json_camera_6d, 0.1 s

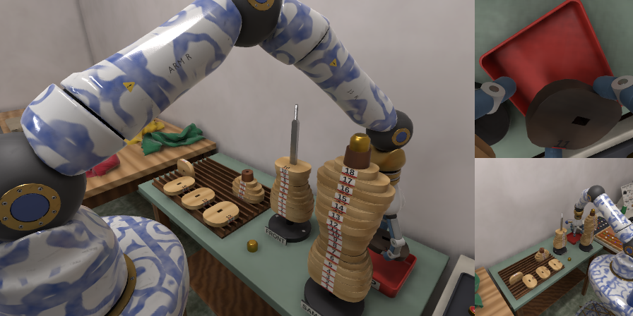R 297 175 601, 10 90 43, 95 5 -32, 79, tips 0 -46 146, 41 24 146, -42 24 146. Base. Camera 1275, -4 -90 -44
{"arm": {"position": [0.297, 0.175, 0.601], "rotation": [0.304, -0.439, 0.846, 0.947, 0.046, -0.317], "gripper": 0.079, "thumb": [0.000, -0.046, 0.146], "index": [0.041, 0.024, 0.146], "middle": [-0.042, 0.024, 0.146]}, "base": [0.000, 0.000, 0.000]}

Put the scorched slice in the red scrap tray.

{"arm": {"position": [0.296, 0.201, 0.611], "rotation": [0.304, -0.439, 0.846, 0.947, 0.045, -0.317], "gripper": 0.064, "thumb": [0.000, -0.047, 0.147], "index": [0.028, 0.022, 0.144], "middle": [-0.027, 0.022, 0.144]}, "base": [0.000, 0.000, 0.000]}
